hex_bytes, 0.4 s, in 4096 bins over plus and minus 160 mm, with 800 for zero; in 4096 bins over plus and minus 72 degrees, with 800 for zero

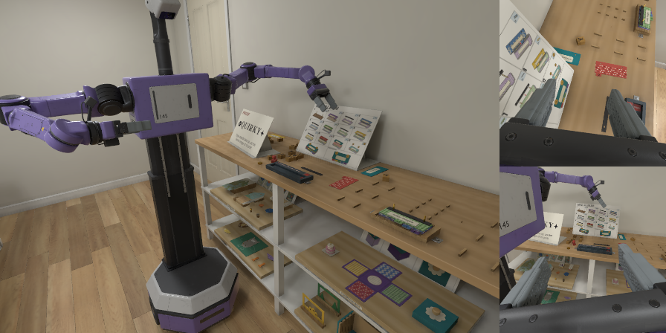R -359 178 876, 73 7 68, 68 -23 -70, 94. L 367 216 1328, 43 73 -54, -78 0 -63, 72. Base. Camera 505, -2 35 94, 100 5 0

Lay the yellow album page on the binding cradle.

8008008008008008000008008008008008008003D31C1800800
